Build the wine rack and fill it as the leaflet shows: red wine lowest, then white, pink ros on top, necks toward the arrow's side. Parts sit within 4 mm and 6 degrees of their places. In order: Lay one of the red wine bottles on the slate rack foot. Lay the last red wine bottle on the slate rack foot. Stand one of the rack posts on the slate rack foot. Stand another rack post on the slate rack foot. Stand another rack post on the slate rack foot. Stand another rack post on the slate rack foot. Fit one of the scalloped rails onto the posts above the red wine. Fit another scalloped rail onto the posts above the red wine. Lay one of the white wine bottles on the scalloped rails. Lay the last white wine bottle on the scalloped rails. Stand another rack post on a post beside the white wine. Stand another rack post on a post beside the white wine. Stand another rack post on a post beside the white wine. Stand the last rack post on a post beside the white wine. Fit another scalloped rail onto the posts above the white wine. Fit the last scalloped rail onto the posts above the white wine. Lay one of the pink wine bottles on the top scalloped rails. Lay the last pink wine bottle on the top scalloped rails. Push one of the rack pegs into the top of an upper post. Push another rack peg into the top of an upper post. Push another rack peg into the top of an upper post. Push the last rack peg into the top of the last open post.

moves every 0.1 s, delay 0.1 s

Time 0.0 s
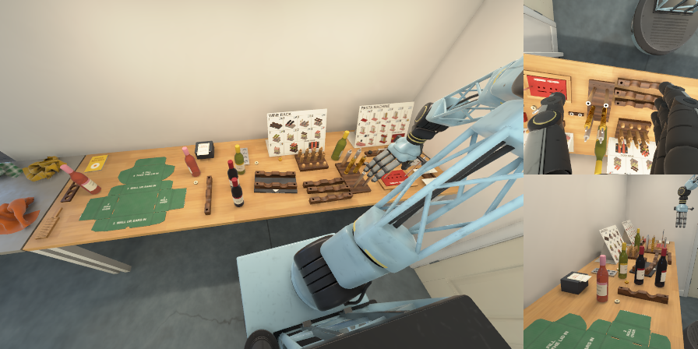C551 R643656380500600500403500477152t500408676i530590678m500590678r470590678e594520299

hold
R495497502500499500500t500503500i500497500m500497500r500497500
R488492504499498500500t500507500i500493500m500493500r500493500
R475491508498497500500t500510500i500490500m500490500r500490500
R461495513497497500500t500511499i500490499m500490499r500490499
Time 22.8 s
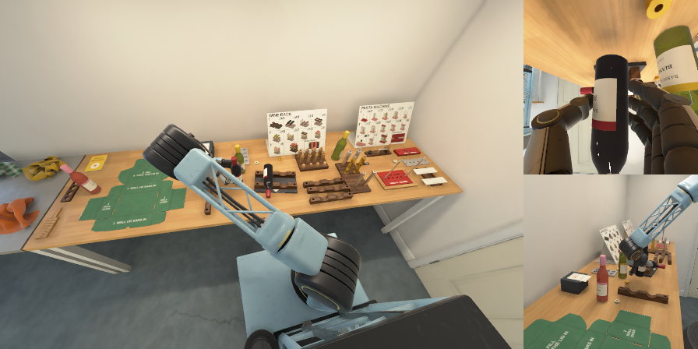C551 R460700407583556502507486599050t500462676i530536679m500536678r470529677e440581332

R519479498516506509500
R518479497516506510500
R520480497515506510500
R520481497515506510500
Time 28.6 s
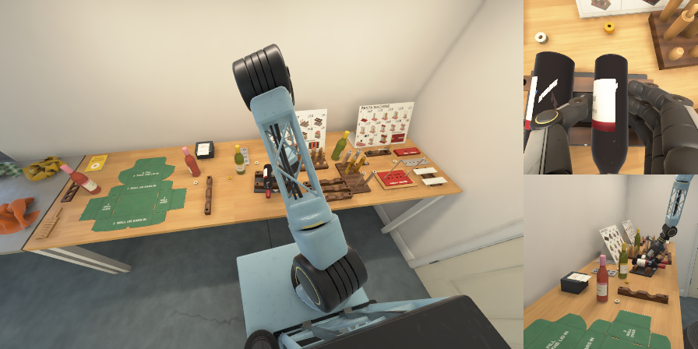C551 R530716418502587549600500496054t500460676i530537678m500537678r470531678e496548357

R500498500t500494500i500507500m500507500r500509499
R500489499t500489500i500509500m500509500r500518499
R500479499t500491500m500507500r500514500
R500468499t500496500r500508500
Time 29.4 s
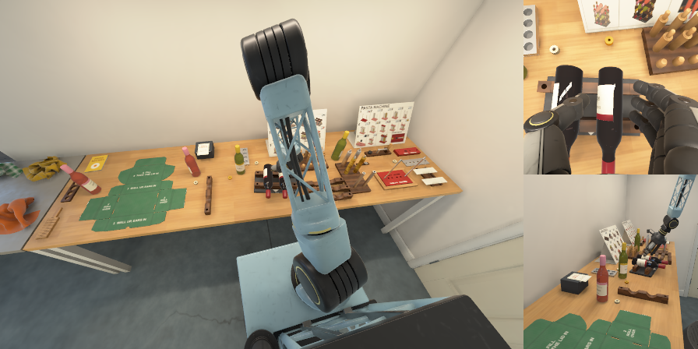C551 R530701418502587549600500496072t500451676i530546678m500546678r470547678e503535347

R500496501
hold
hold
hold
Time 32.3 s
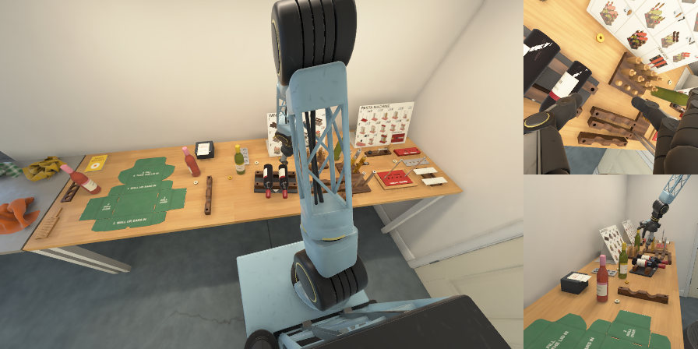C551 R542680428528589536571455554083t500440676i530625657m500545678r470625657e516524337

R509490509491486490500t500509500m500488500
R510491510491486490500t500509500m500494500
R511491510490485491500t500510500m500494500
R511492510490485492500t500511500m500496500
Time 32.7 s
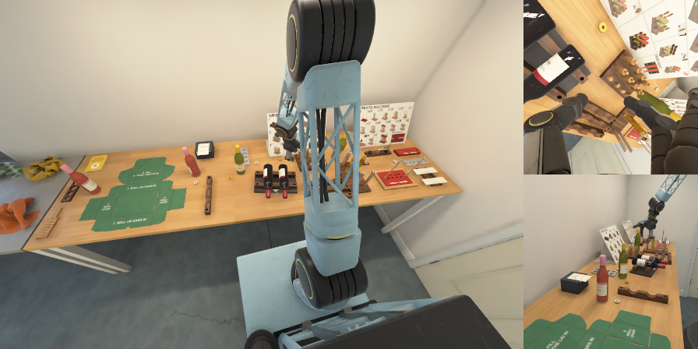C551 R546676432535588531551454573060t500449676i530625657m500532678r470625657e523524339

R513492511490485493500t500512500
R513493511489484494500t500512500
R514494511489484495500t500501499m500498499
R515496512489484496500t500507498i500497503m500489497r500498501
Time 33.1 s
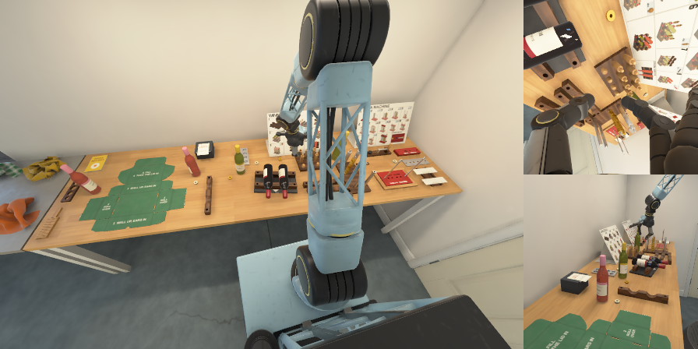C551 R551673436538589526528462588044t500461676i530625657m500529678r470625657e530525341

R515498512489484497500t500502500i500500501m500500499r500500499
R515500513489483498500t500505500m500502501r500501499
R515502513490483499500t500504501
R516504512490483501500t500503499m500497499r500500501
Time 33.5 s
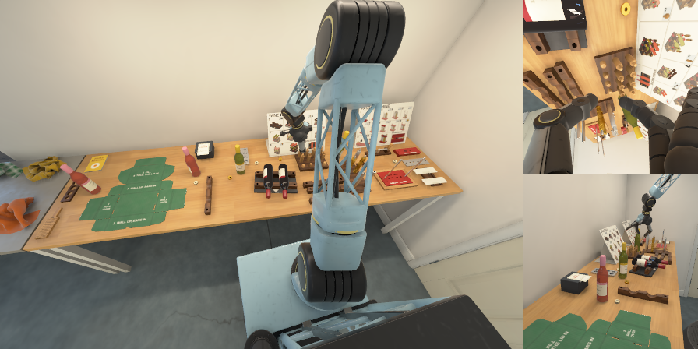C551 R557672441536591520505476597037t500465676i530624658m500526677r470624657e539527345

R515505512491483502500t500509498i500497503m500486496r500493506
R515506512491483503500t500502500i500501499m500501500r500499501
R514507512491483504500r500502498
R514507511492483504500r500505496
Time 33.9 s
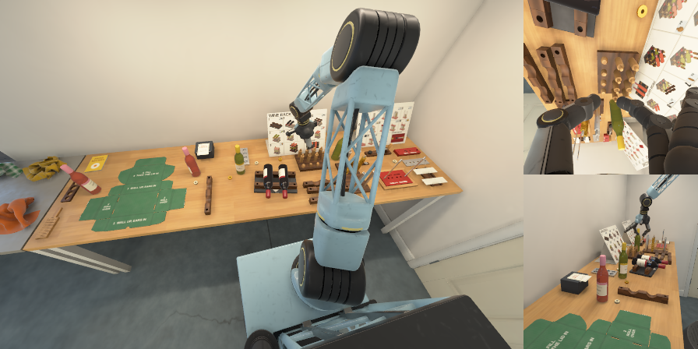C551 R563674446530594516481490598025t500472675i530622659m500520676r470619662e550531349

R514509510493482505500r500504496e538515508
R513509510493482506500t500499500e540516507
R514510510493482507500
R513510510494482508500r500501499
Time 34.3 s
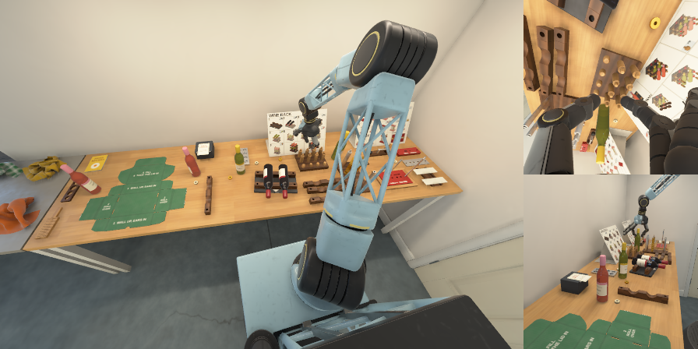C551 R569677450521597511457499590034t500470676i530625657m500528678r470624657e565537353

R512510509495483508500
R513510509496483508500
R513511510496482509500
R514514510497483509500
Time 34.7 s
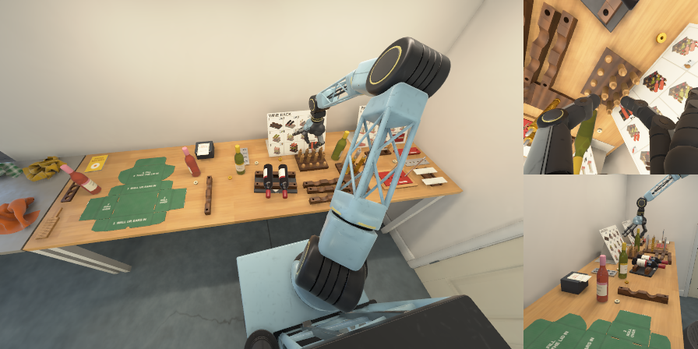C551 R573681454508599507436500577035t500469676i530625657m500528678r470625656e579545355

R513521511498486508500
R510527510499490505500
R505526506499495503500
R502519502
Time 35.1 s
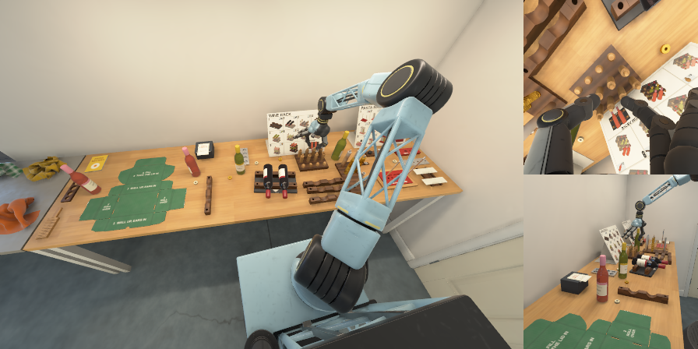C551 R578689458496600504422495562035t500469676i530625657m500528678r470625656e592557359

R500509500501500500500
hold
hold
R500500500
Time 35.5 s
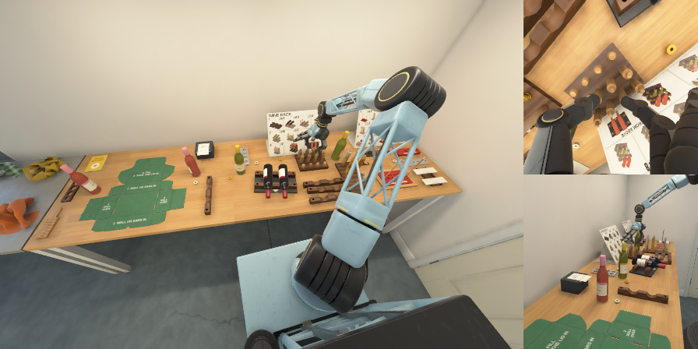C551 R579694459495600504421494561035t500469676i530625657m500528678r470625656e593561361

R500502500t500501500m500499500
R499509500m500498500r500499501
R497518501t500507498i500497503m500490497r500495504
R497527502500499500500t500502500i500500499m500499500r500500501
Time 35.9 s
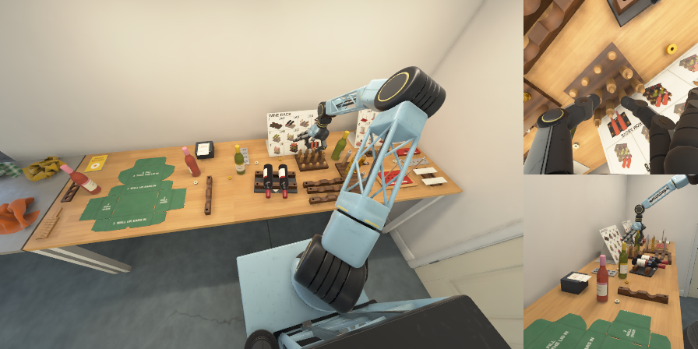C551 R578696459495600504421494561034t500470676i530625657m500527678r470625656e593561361

R496531502t500505499i500499501m500494498r500498501
R497530501t500499501i500502498m500504502r500503498e503519510
R498525500
R500518500
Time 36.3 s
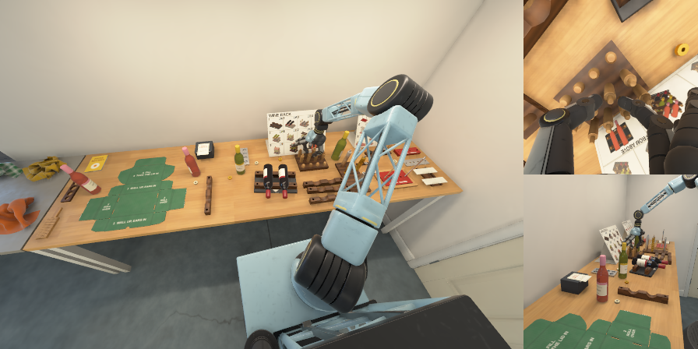C551 R577707460495600503420494560025t500474675i530625657m500522677r470623658e593568366

R500512500i500502498
R499507500
hold
hold
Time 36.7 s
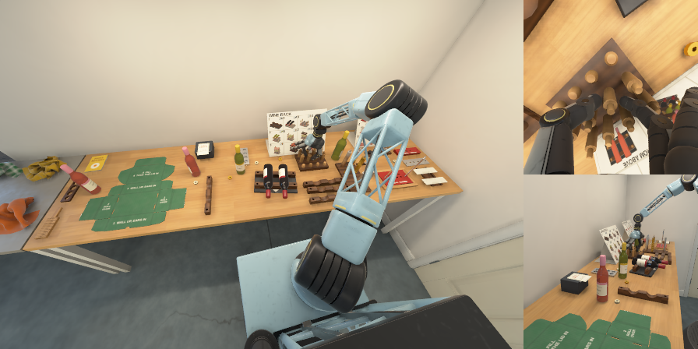C551 R577713460495600504420494560030t500472676i530623659m500526678r470625657e594572368

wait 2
Rt500501500i500502498m500498500
Rt500505500m500495500
hold
Ri500502498m500495500
Rt500505500m500495500
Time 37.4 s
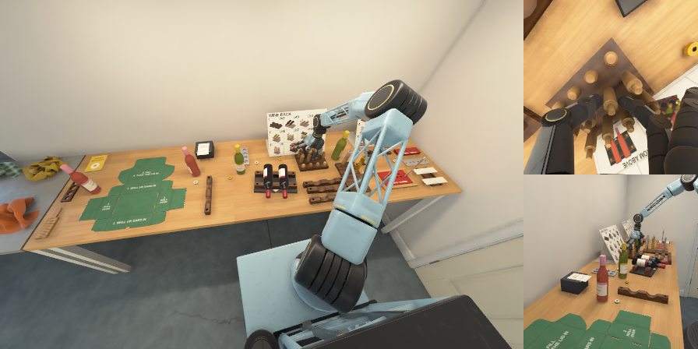C551 R577713460495600504420494560024t500475676i530622659m500522678r470625657e594572368

Rt500504498i500502498m500492497r500499500
Rt500514494i500499501m500478490r500496503
Rt500521491i500495504m500467483r500493506
Rt500520492i500492506m500470486r500492506
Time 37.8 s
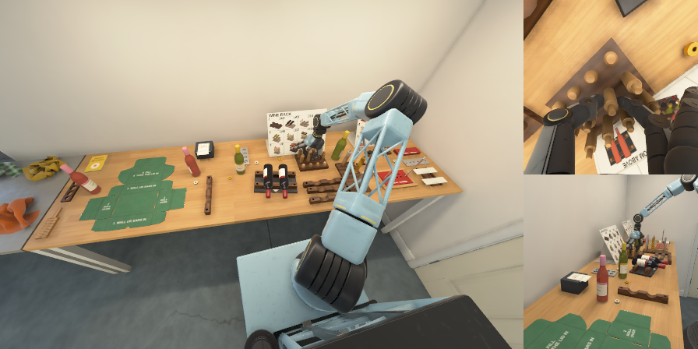C551 R577713460495600504420494560018t500478675i530621661m500519677r470619662e594572368

Rt500520492i500491507m500470486r500494505
Ri500492506m500469486r500495503
Ri500492505r500498501
hold
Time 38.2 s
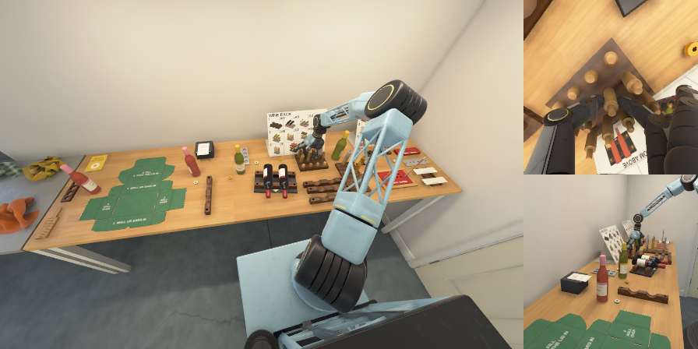C551 R577713460495600504420494560017t500478675i530611668m500519677r470609669e594572368

R500498500i500496502m500470486r500494504
R500490500i500494503m500471486r500493504
R500480500t500519492i500493504
R500468500
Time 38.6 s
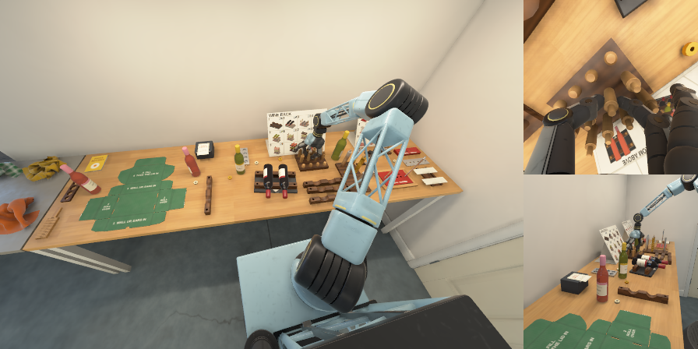C551 R577711460495600504420494560017t500478675i530604672m500519677r470604673e594571367

R499459499500501500500i500494503m500472487r500497501
R497451498r500497502
R491450494500502500500r500496502
R477459486500502500500i500497501r500496501e489469482
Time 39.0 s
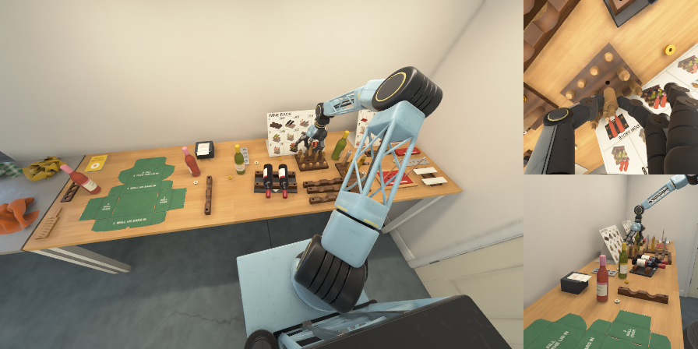C551 R576693459495600505421493561017t500478675i530597675m500519677r470600674e592561362

R463472477499502500500r500499500
R455484472499502500500r500498500
R452491471500502500500r500498501
R452495470500503500500
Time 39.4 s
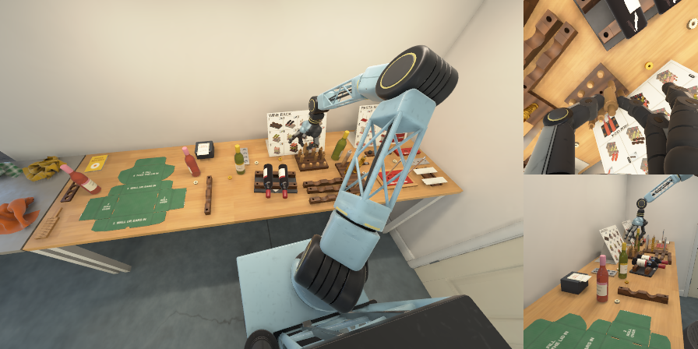C551 R561683450496600505423494563017t500478675i530595676m500519677r470596675e586548355

R452497470
R453499470499502501500e479483493
R452500470500502501500e479485493
R453500470500503501500
